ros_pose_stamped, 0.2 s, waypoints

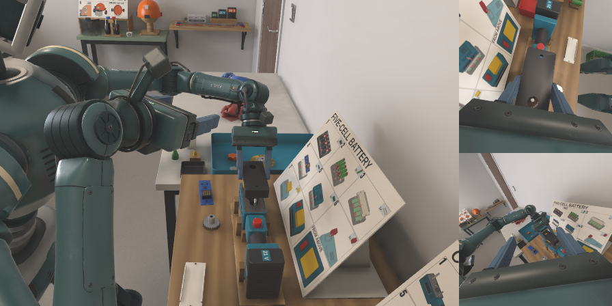R 359 -85 1276, 48 84 -26, 85 -52 -12, 81. L 507 130 1008, 0 -57 -82, -100 0 0, 57. Base. Camera 390 -604 1511, 6 86 -51, 100 -5 4
right_pose: {position: {x: 0.3585, y: -0.0846, z: 1.2765}, orientation: {x: -0.710, y: -0.355, z: -0.504, w: 0.339}}
right_gripper: {position: 0.0813}
left_pose: {position: {x: 0.5066, y: 0.1305, z: 1.0081}, orientation: {x: 0.675, y: -0.676, z: 0.208, w: 0.210}}
left_gripper: {position: 0.0568}
base: {forward: 0.0000, left: 0.0000, turn_left: 0.000}

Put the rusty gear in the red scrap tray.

right_pose: {position: {x: 0.3583, y: -0.0846, z: 1.2766}, orientation: {x: -0.710, y: -0.355, z: -0.504, w: 0.339}}
right_gripper: {position: 0.0413}
left_pose: {position: {x: 0.5064, y: 0.1475, z: 1.0301}, orientation: {x: 0.675, y: -0.676, z: 0.208, w: 0.211}}
left_gripper: {position: 0.0469}
